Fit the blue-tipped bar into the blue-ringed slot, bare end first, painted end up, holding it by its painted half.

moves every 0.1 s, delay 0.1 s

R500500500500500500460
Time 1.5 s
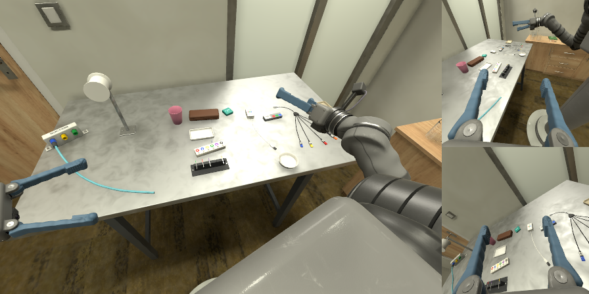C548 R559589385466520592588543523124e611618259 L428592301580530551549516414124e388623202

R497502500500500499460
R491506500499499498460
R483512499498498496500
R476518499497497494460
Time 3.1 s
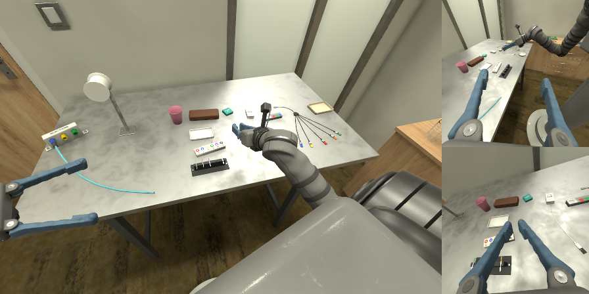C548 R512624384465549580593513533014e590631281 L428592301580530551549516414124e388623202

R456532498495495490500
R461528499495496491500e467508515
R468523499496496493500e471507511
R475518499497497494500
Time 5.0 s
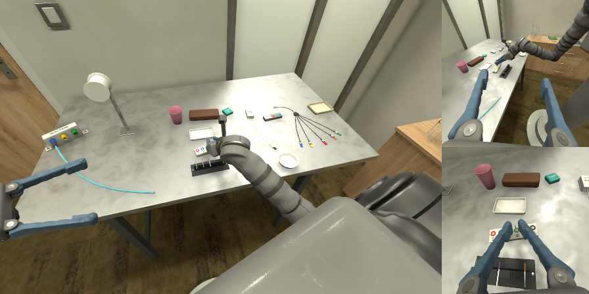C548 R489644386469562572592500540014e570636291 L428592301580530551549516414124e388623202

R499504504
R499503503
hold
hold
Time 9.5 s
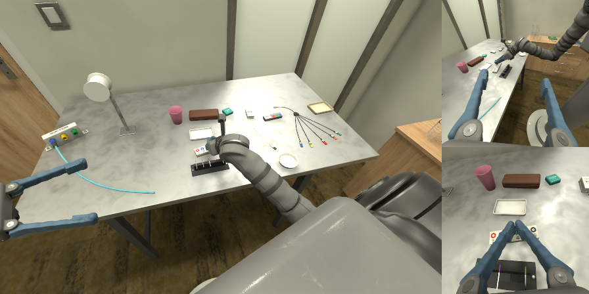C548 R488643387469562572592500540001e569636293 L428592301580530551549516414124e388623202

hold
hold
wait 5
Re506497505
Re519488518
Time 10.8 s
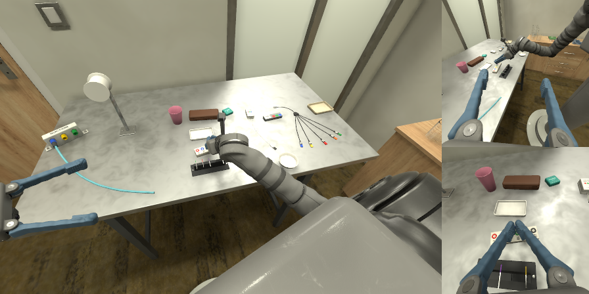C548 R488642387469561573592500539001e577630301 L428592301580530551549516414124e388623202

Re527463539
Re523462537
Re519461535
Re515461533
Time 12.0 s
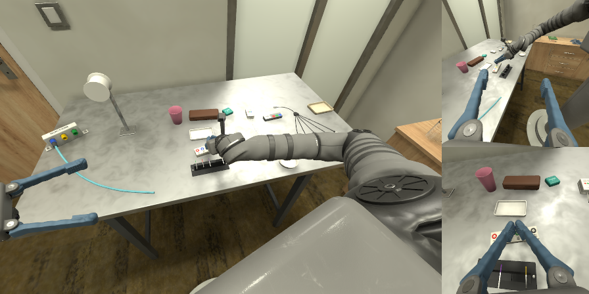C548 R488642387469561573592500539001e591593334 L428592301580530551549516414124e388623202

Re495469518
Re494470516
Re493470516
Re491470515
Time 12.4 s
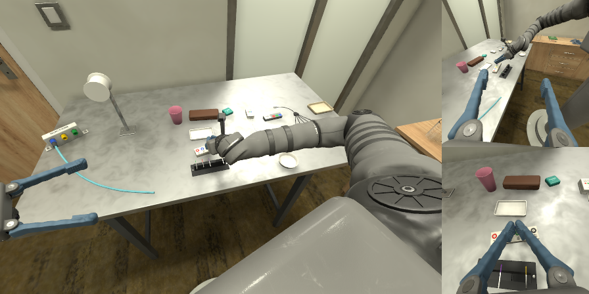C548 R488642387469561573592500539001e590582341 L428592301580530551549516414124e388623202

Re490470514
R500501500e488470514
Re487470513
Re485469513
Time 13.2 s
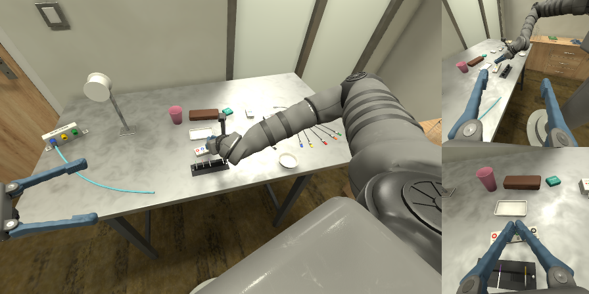C548 R488642387468561572591500541001e582563349 L428592301580530551549516414124e388623202

R497498498499488500500
R496497498500485500500
R495497498500482500500
R495497498500481500500
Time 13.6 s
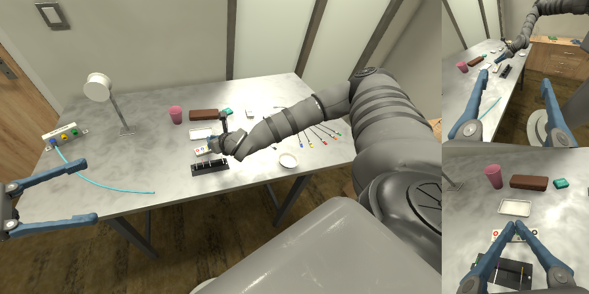C548 R487641386459562567585500552001e586560348 L428592301580530551549516414124e388623202

R495496498500480501500
R495497497499480501500
R496497497499480500500e511485495
R495498497500480500500e507485497
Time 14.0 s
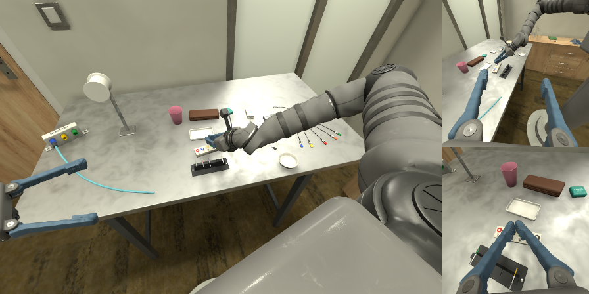C548 R485640385444561556571500571001e593556345 L428592301580530551549516414124e388623202

R495499498500480500500
R496500498500481500500
R495500497499481500500
R495499497499481500500
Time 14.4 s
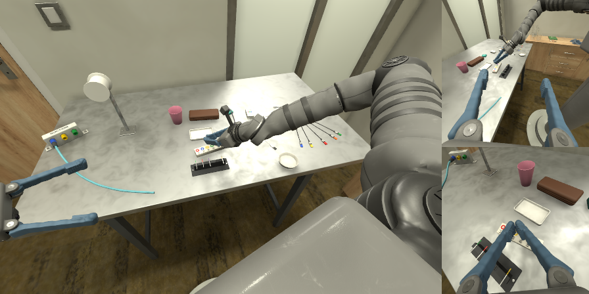C548 R484640385433562541552499585001e595552344 L428592301580530551549516414124e388623202

R495499498500480500500
R495500498500480500500
R496501497500480500500
R495501497499480500500
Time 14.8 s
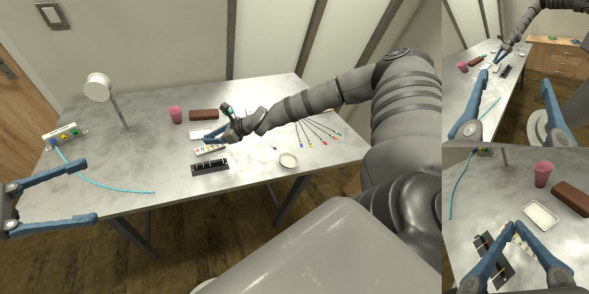C548 R482640384425562524530499595001e593548345 L428592301580530551549516414124e388623202

R496501497499481500500
R496501497500481500500
R496502497500481500500e488507506
R495502497500480500500e488512506
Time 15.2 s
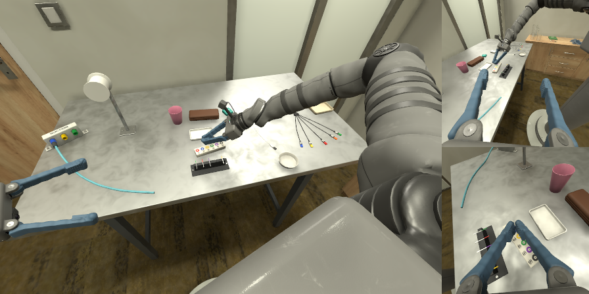C548 R480640383421562506507500600001e588547347 L428592301580530551549516414124e388623202

R496503497499480500500e486515507
R496503497500480500500e484515507
R496503497500481500500e483515507
R496503498500484500500e484515506
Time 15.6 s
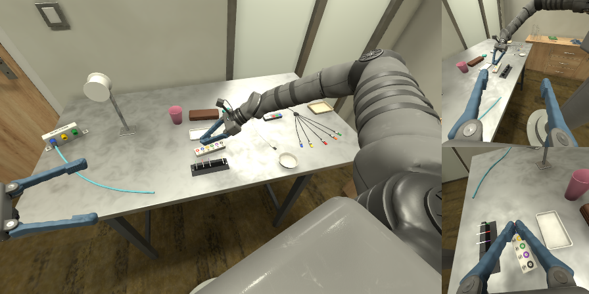C548 R479641382422562487483500599001e583551349 L428592301580530551549516414124e388623202

R497503498500487500500e485513505
R498502499500489500500e487510504
R498501499500492500500e488506504
R499501499500494500500
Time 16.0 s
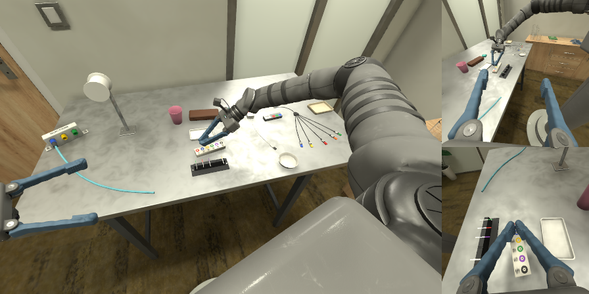C548 R478642381426562473466500594001e578556351 L428592301580530551549516414124e388623202

R499501499
R499501500500498500500
hold
R500500500
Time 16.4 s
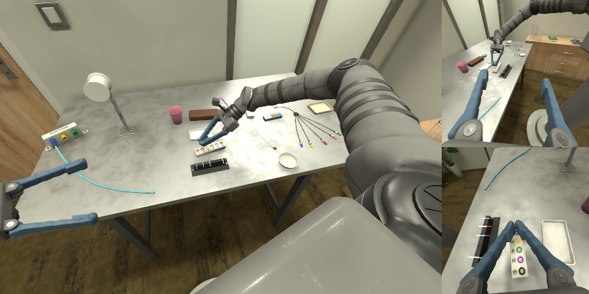C548 R478642381427562469461500592001e576557352 L428592301580530551549516414124e388623202

hold
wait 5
R500501500
R501502499501500499500
R501503499
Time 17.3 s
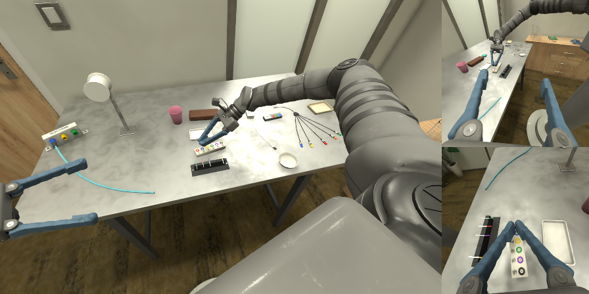C548 R478642381428562469460500592001e575557352 L428592301580530551549516414124e388623202

hold
hold
hold
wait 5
R500501500
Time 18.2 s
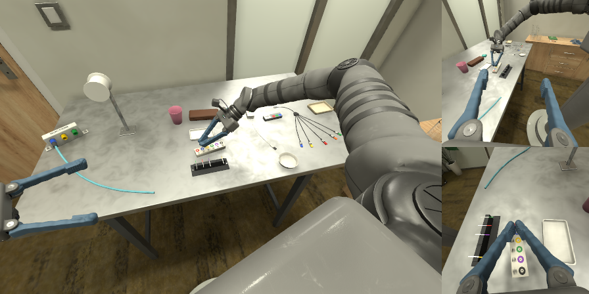C548 R478643380428562469460499592001e576557352 L428592301580530551549516414124e388623202

R500503500
R500504500
R500504500
hold
hold
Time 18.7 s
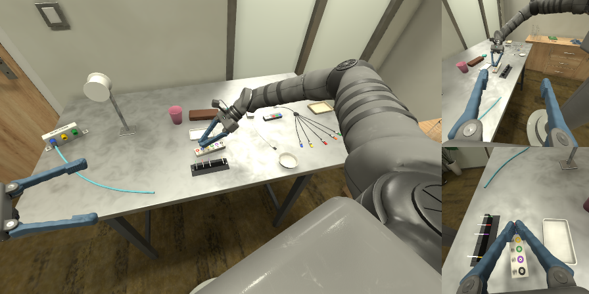C548 R478644380428562469460499592001e575558352 L428592301580530551549516414124e388623202

hold
R500501500
R500502500
R500502500
R500502500
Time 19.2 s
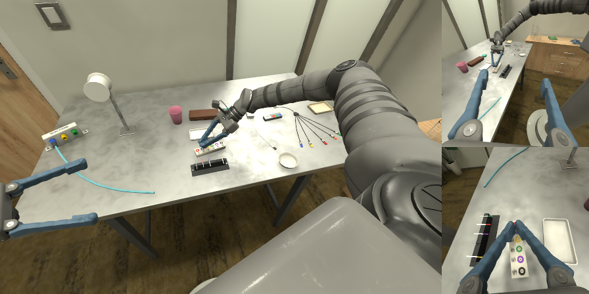C548 R478645380428562469460499592001e575558352 L428592301580530551549516414124e388623202

R500503500
R500503500
hold
hold
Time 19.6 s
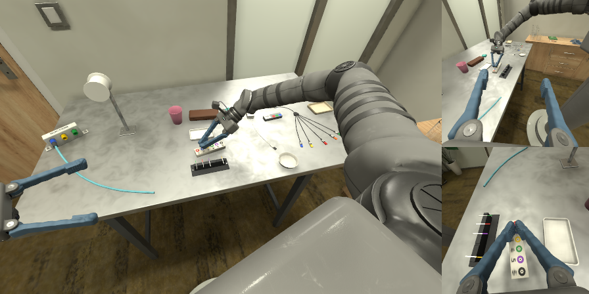C548 R478645380428562469460499592001e575558352 L428592301580530551549516414124e388623202

hold
R500500500500500500518
hold
hold
hold
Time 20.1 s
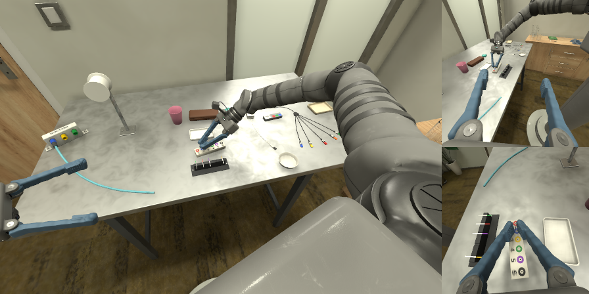C548 R478646380428562469460499592018e575559352 L428592301580530551549516414124e388623202

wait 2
R502499501
R505496502
R510491504
R514485506
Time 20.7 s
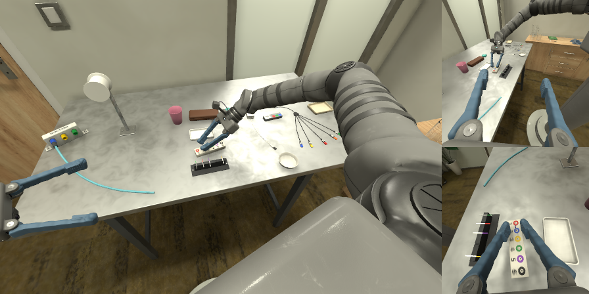C548 R478645381428562469460499592024e575558352 L428592301580530551549516414124e388623202

R518479508
R521473509
R522468509
R522465509
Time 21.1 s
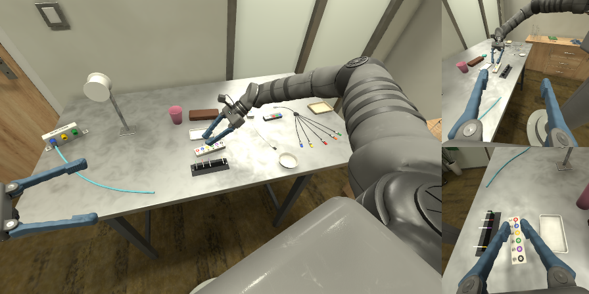C548 R484639383428562470461499592024e580555351 L428592301580530551549516414124e388623202

R519469508
R515476506
R509485503
hold
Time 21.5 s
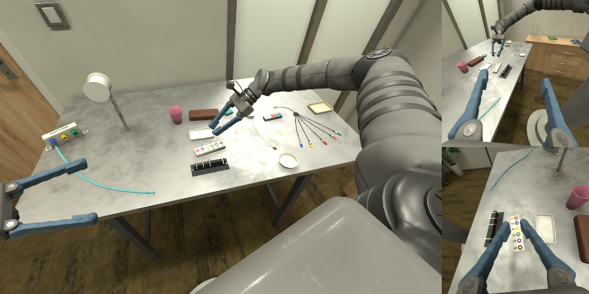C548 R491628386428562470461499592024e586550348 L428592301580530551549516414124e388623202

R501497500
hold
hold
hold
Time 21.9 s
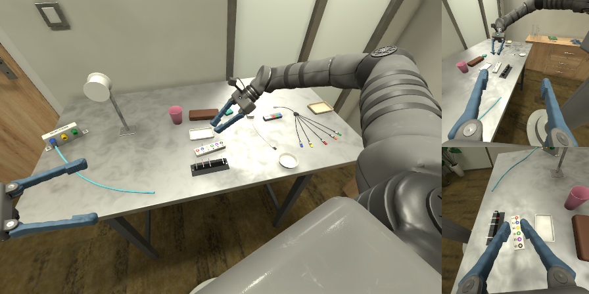C548 R492626386428562469460499592024e587549348 L428592301580530551549516414124e388623202

hold
hold
hold
hold
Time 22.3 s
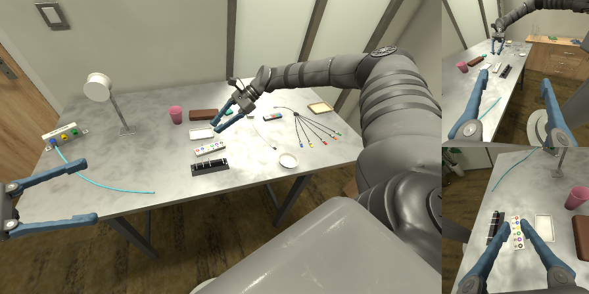C548 R492626386428562469460499592024e587549348 L428592301580530551549516414124e388623202

hold
hold
hold
hold
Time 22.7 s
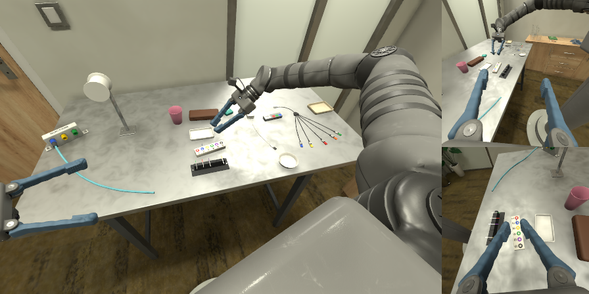C548 R492626386428562469460499592024e587549348 L428592301580530551549516414124e388623202

done
